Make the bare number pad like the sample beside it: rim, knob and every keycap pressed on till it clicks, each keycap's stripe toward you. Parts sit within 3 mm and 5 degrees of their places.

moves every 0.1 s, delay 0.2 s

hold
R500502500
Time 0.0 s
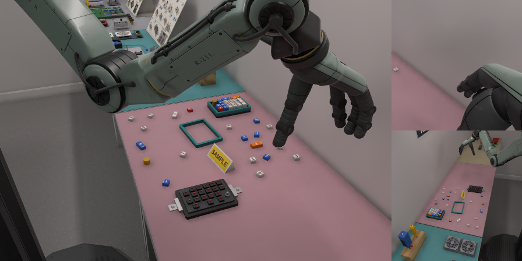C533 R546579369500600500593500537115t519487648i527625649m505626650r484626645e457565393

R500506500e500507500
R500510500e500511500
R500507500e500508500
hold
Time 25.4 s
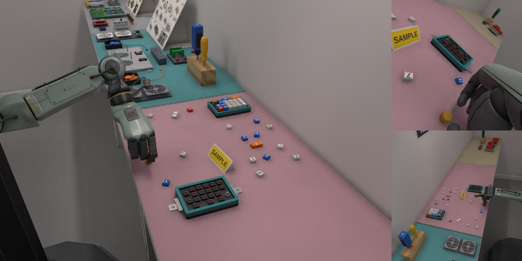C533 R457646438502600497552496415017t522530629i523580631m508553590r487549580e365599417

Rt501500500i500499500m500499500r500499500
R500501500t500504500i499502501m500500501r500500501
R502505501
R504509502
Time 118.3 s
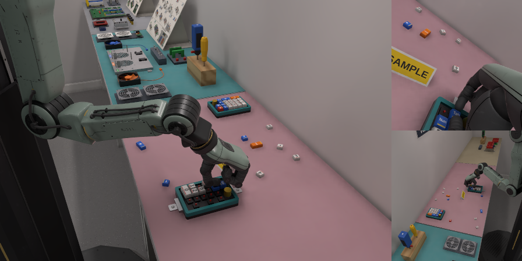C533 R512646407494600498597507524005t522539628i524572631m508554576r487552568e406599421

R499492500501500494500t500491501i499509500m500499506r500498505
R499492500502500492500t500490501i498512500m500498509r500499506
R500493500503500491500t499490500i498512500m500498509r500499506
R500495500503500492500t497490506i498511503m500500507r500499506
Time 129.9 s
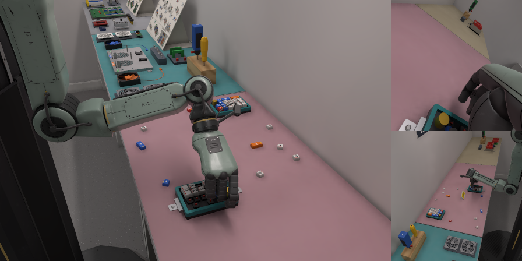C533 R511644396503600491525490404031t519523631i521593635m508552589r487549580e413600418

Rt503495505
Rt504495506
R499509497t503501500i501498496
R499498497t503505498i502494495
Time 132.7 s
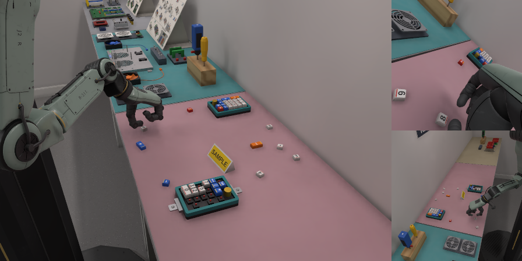C533 R453646483504600501580496559013t522533628i523579630m508552590r487548580e403591378

hold
R499501500t500502500i500498500
R498504502t500503500
R497508504500499500500i500498499m500500499r500500499
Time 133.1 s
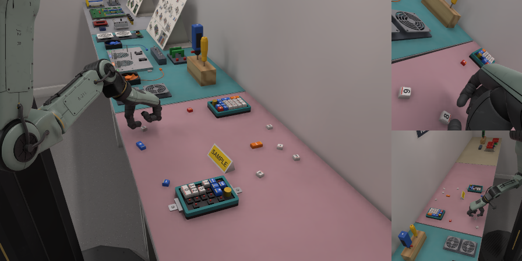C533 R452646483503600502581496559013t522533628i523579630m508552590r487548580e403591378

R498510504t500501500i500499500
R499510502t500501500
R499507501i500498500
R499504500i500499500m500500501
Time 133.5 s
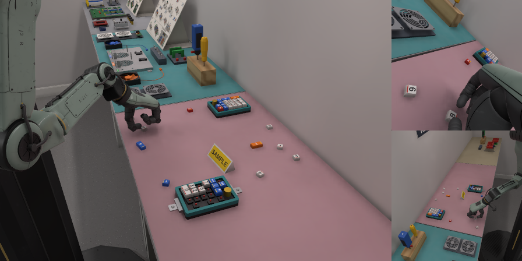C533 R451650485503600502580496560010t522536628i523577630m508552589r487548579e404591379

R500502500t500499500
Rt500502499i500498499m500500499r500500499
R500500500t500501500i500498500m500501500r500500501
Ri500499500r500500501
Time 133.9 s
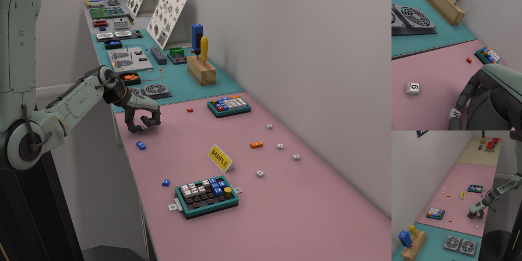C533 R451652485503600502580496560007t522537628i524575630m508552589r487548579e404591379

Ri500499501m500500501r500500501
Rt500503501i501496501
Rt500504500
Ri501495500
Rt500503500i500495500
Rt500499499i500498499
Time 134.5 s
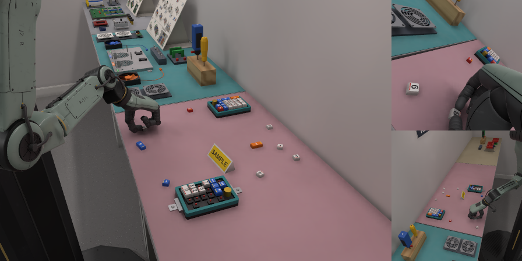C533 R451651485503600502580496560003t522540629i525572631m508552590r487548580e404591379

Rt500502498i500496497m500500498r500500498
Rt501505497i501495496m500499496r500500496
R500498500
R500494500t501507497i501494497m500500496r500500496
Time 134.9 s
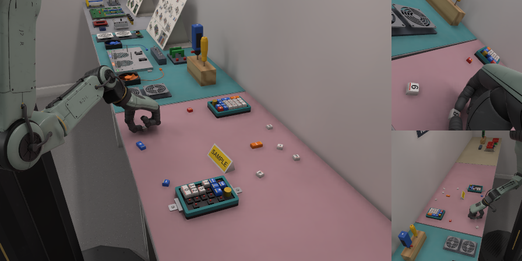C533 R451651485503600502580496560003t522539629i524570630m508552588r487548578e404591379

R503488500500502500500i501494498m500500496r500500497
R514479499500507501500m500500496r500500497
R527473498499514501500m500500496r500500497
R540478495499521501500
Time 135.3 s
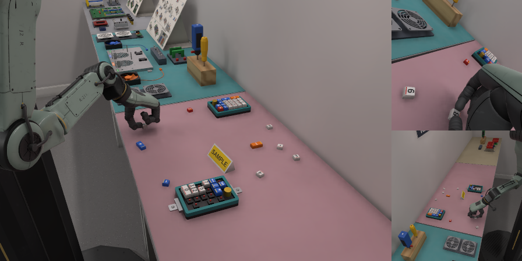C533 R454646484503600502583497556003t522539629i524570631m508552583r487548574e403592381

R550487490499526502500m500500496r500501497
R554494482499529502500
R554498474499530502500i501494497m500501497r500501497
R551500467498530502500
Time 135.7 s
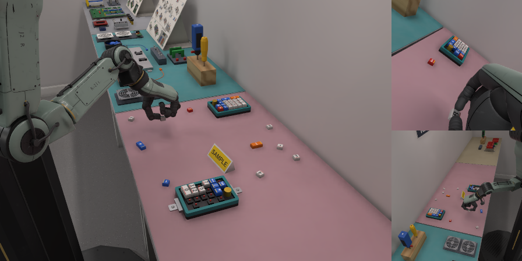C533 R474639479500600501598500522003t522539629i524570631m508552578r487549570e401596395

R547500461498530501500m500501498r500501498
R542500455499530501500
R537500451500530501500
R531501447499530501500m500501500r500501499
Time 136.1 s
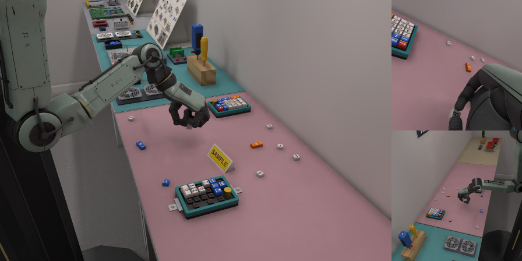C533 R495639462496600502597505477003t522539629i524570631m508553576r487550568e404599408

R525500444499530501500
R517500442500530501500
R511500440500530501500
R504501439500530501500
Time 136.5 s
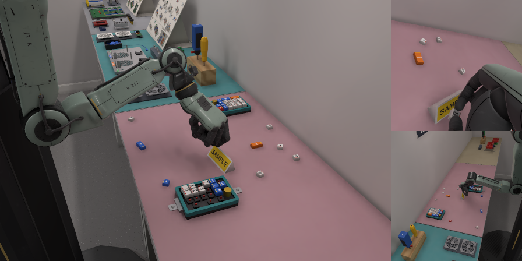C533 R505639438494600506577508436004t522539629i524570631m508554576r487551567e407599414

R498502441500529501500
R493505448500525501500
R490508458499521501500
R491510470499516501500
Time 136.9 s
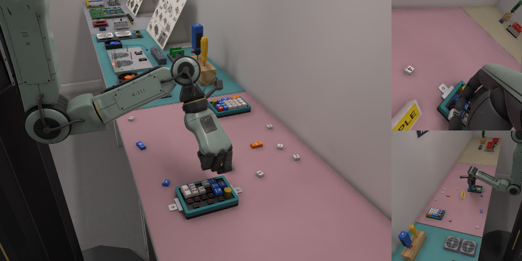C533 R505640413496599511544512411004t522539629i524570631m508554576r487551567e408600417

R494508482499510500500
R497504492
R499501498499501500500
hold
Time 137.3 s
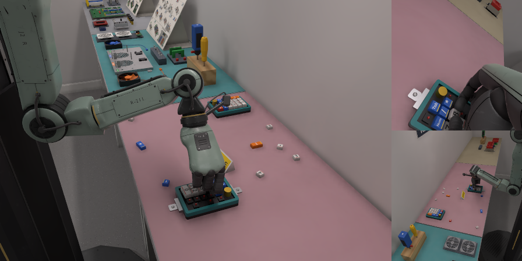C533 R502643404497599511528512405004t522539629i524570631m508554576r487551567e407599418

hold
R500503500
R499506500500501500500
R499507501
R500507501
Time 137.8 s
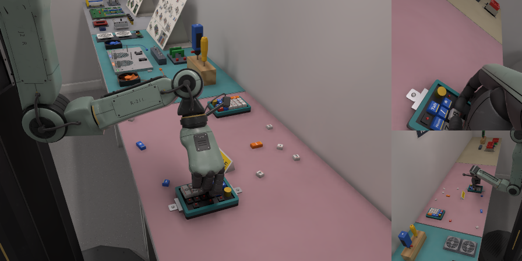C533 R502644404497599511528511405004t522539629i524570631m508554576r487551567e407599418

hold
hold
hold
R500502499t500504499i501496498
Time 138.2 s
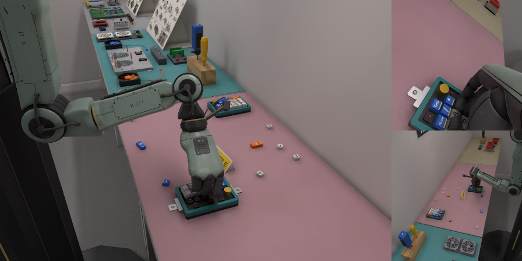C533 R502646404497599511527511404004t522539629i524570631m508554576r487551567e406599418

Rt500501500i500499500
Rt500499500i500501500
R500501500
Rt500498500i500502500
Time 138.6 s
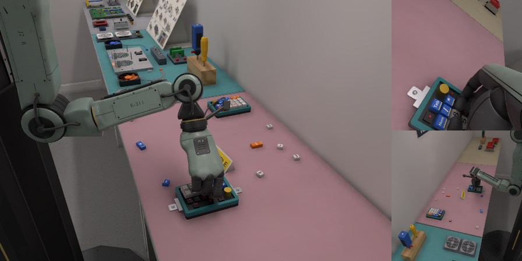C533 R502646404497599511527512404004t522539628i524570631m508554576r487551567e407599418

R500499500
R499496500496500499500t500495501i499504500
R499492501492500498500t501492501i499509500m500499505r500498505
R500491501490500497500t500491500i498511499m500500507r500497507
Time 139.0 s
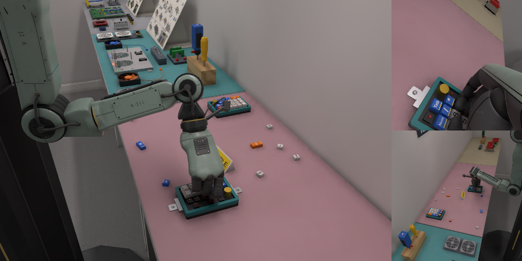C533 R502646404497599510527511404007t522537628i524572631m508554576r487551567e406599417

R501493501488500496500t500490500i499512499m500500507r500498509
R501495500490500497500t499490504i499511500m500500507r500499507
R501496500494500498500t497491507i498510505m500499506r500500505
R500498500497500499500t497495505m500499505r500500503
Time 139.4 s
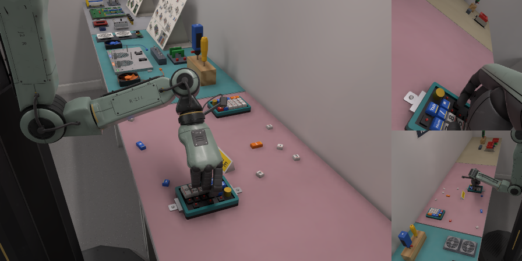C533 R502642404502600494527494404024t522526629i523585630m508554583r487548575e405599416

Rt499498501r500500502
Rt500500499
hold
R501500499t501500500
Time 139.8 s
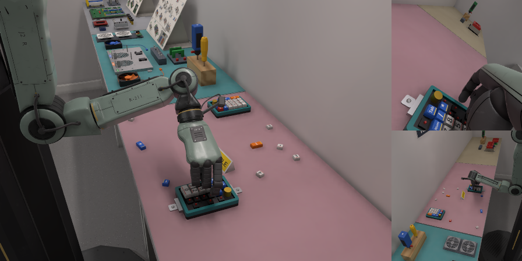C533 R502642403503599490527489404034t520520634i521593635m508552589r487548579e405599416

R504500492
R507500486
R506501487
R504503492
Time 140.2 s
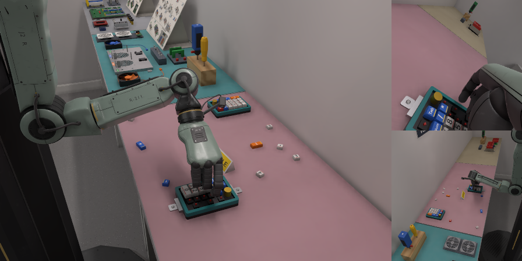C533 R503642401503599490527489404034t521520634i521593635m508552589r487548580e406599416

R502505496
R500506499
R499510500
R499516500
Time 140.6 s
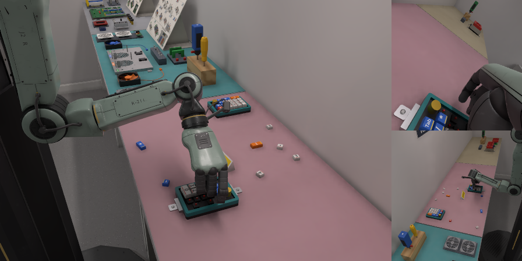C533 R505643398503599490527490404033t521520633i521593635m508552589r487548580e407599417

R499515499
R499513498t501496504
hold
Rt502495505
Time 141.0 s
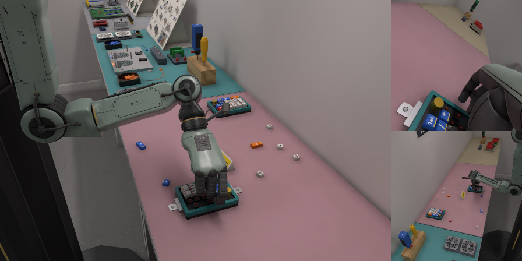C533 R505644399504600491527491404031t520523630i521593635m508552589r487548580e406599417

Rt502494506
R499509498t503501500i501498496
R499498498t502505499i501494495
R501489501t502509498i502491496
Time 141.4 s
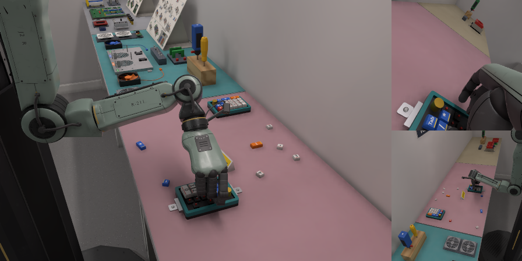C533 R505644398503600492527491404032t520522631i521593635m508552589r487548580e407599417

R507485512499500498500t501510498i502490498
R513489524500500497500t500499499i500500499
R520495536501499496500t500493501i500500499
R525499545503498495500t500495500i500497500
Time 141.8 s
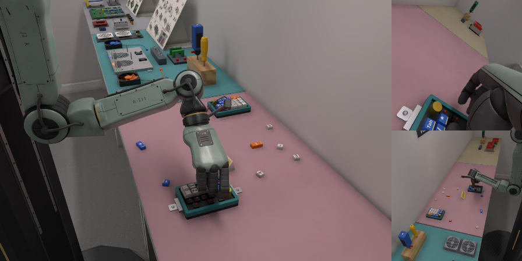C533 R507640402505599491527490404018t522530629i523583630m508552589r487548580e410600417

R529500550503499494500t500502500i500496501
R530500552504499494500t500505499i500496500
R530500553504498494500t500505499i500498500
R530500553504498494500t500504500
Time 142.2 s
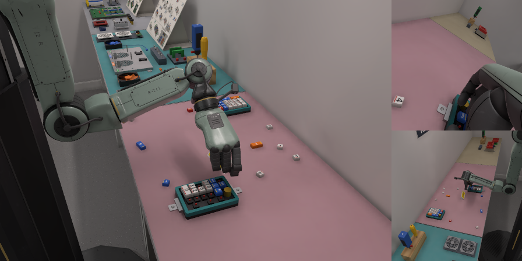C533 R519639422513599494527490404021t522527629i523581631m508552589r487548580e422600422

R530500553504499494500t500503500
R530500553504499494500t500499500
R530500553505498494500t500501499i500497499m500500499r500500499
R530501553505498494500t500501500i500500501m500500501r500500501
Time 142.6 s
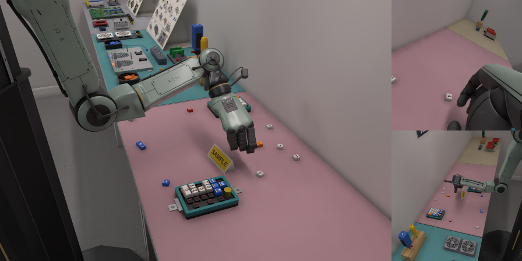C533 R533639446522598498528492404015t522531629i523580630m508552589r487548580e436597432

R530505553504499494500t500501500i500499500r499500500
R529510551504499494500t500501500i500502500r500500501
R526513545504499495500t500501500i500501500
R521513536503499496500
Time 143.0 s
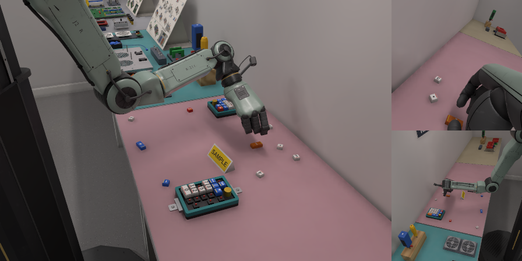C533 R547641470531595504529494405014t522532629i523579631m508552590r486548580e449590445

R515510526503499497500
R509507516502499498500
R504504506
hold
